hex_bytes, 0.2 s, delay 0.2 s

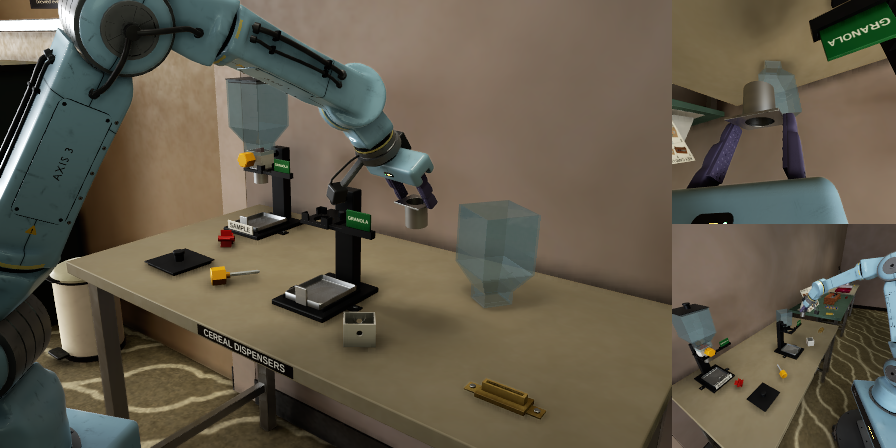R 106 242 916, 44 80 40, -64 -2 77, 50. Base. Camera 1202, 0 31 95, 100 0 0

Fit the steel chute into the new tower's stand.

832A407427CA7C87946DD800800800
